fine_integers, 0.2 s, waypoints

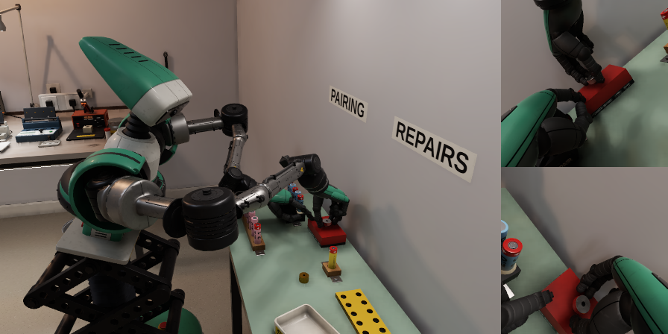R 624 -93 851, -1 -2 -100, 88 48 -1, 31, tips 15 24 124, 24 70 125, 6 69 125, -10 40 62, -22 40 56. L 533 -42 815, 41 -3 -91, -91 3 -41, 0, tips 33 -78 95, 29 -110 121, 5 -40 64, -10 -38 59, -22 -38 54. Base. Camera 368 -998 1402, 5 92 -39, 100 -5 -1
62433,-9332,85053,16054,26937,-322,3065,1472,2400,12427,2374,7012,12541,616,6918,12516,-1019,4005,6185,-2191,3995,5564,53317,-4234,81482,-19607,20361,-4483,0,3313,-7759,9463,2879,-11007,12146,530,-4005,6401,-999,-3752,5851,-2216,-3792,5424,0,0,0

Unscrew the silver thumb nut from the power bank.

62727,-9372,85045,21566,22665,-319,2962,1453,2432,12425,2361,6948,12540,617,6896,12518,-1019,4005,6375,-2096,3890,5803,53321,-4127,80819,-19723,20505,-4125,0,3312,-7753,9460,2809,-9990,12447,534,-4071,6383,-991,-3728,5875,-2198,-3794,5415,-7,2,1
